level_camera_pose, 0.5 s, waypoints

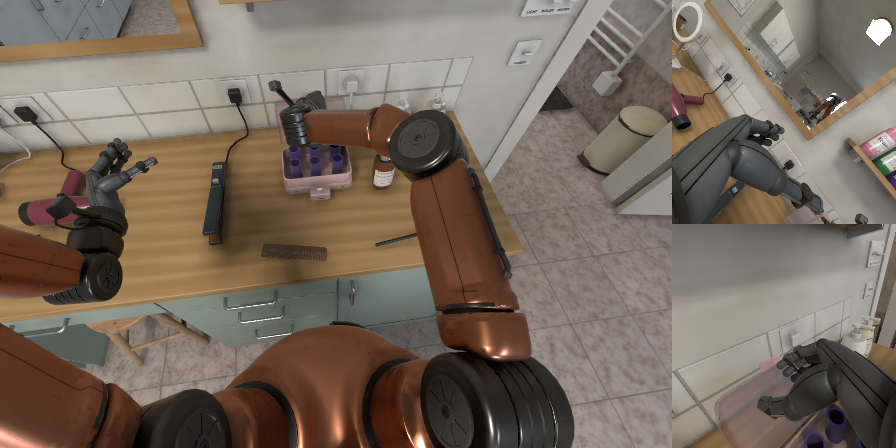R -91 534 701, -50 56 66, 79 -2 61, 40, tips 13 13 105, 18 66 105, 3 65 106, -10 66 102. L -341 385 374, 53 -13 84, 83 -15 -54, 81, tips 13 10 103, 18 -89 104, 3 -89 105, -11 -90 102. Camera 756, 0 85 52, 100 0 0
R477634425450556566579498561040t500500500i500500500m500500500r500500500 L415596343553487584583485446081t500500500i500500500m500500500r500500500

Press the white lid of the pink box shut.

R475630440431554547555497584041
